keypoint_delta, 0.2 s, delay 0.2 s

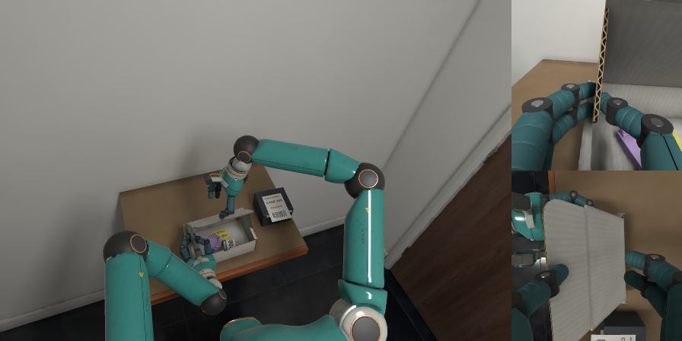R -32 822 592, -30 95 -7, -38 -5 92, 58, tips 0 -38 145, 12 37 147, -12 37 147. L -113 972 557, -37 18 91, 92 -2 38, 0, tips 0 6 144, 12 -7 146, -12 -8 145. Base. Camera 1067, 7 74 67, 100 -10 0

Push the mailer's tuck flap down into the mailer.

R503539479513502496510505504t500500500i500500500 L499502501499503499499503499t500474483i500522488m500520489
